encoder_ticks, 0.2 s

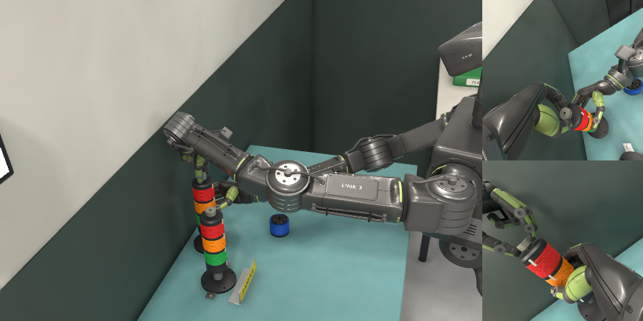R joints 58 -9 -69 47 -27 -20 162, 665 217 937, 34 92 -20, 94 -34 0, 50, tips 16 15 124, 20 79 125, 3 80 125, -13 79 122, -28 88 110. L joints 92 24 -70 33 102 -80 -53, 667 218 1043, 1 1 -100, -49 87 0, 23, tips 16 -27 125, 24 -65 125, 6 -64 125, -10 -42 56, -22 -41 51. Torso joints 403. Base. Camera -76 1110 1798, 48 -70 -53, -85 -53 -6
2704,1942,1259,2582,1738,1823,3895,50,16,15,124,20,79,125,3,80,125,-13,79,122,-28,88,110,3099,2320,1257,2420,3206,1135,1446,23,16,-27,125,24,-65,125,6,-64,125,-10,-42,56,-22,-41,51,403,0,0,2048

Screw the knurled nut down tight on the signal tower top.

2706,1944,1257,2586,1745,1820,3894,35,18,55,111,20,57,121,4,67,122,-12,74,121,-28,88,110,3105,2405,1178,2613,3172,1250,1718,33,16,-22,124,24,-72,125,6,-71,125,-10,-42,59,-22,-40,54,401,0,0,2048
